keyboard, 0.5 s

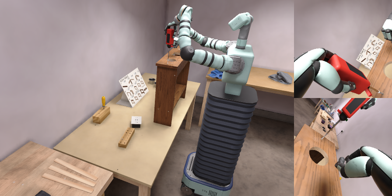R 237 440 1689, -21 96 -18, -73 -28 -62, 0, tips 29 54 86, 17 35 54, 5 34 53. L 179 298 1507, -7 99 8, 72 11 -68, 36, tips 12 -14 105, 17 -63 105, 3 -63 105. Base. Camera 1787, 2 47 88, 100 -4 0

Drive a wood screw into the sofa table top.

L> f5 x15
